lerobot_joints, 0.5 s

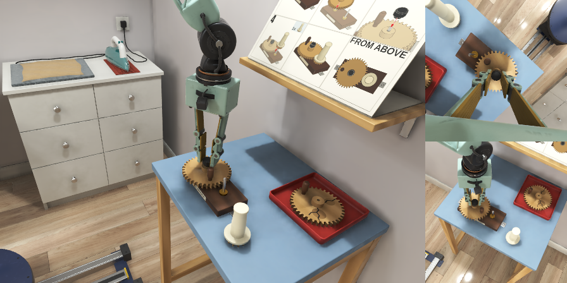R joints 23 55 90 1 35 124, 826 -339 93, 0 1 -100, -53 85 0, 29. Torso joints 224. Camera 448 -948 594, 46 71 -53, 86 -50 6
{"j1.pos": 23.2, "j2.pos": 54.8, "j3.pos": 90.0, "j4.pos": 0.6, "j5.pos": 35.1, "j6.pos": 124.4, "grip.pos": 17, "t1.pos": 224.1}

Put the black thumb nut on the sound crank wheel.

{"j1.pos": 23.1, "j2.pos": 55.0, "j3.pos": 89.9, "j4.pos": -0.1, "j5.pos": 35.1, "j6.pos": 124.8, "grip.pos": 23, "t1.pos": 224.0}
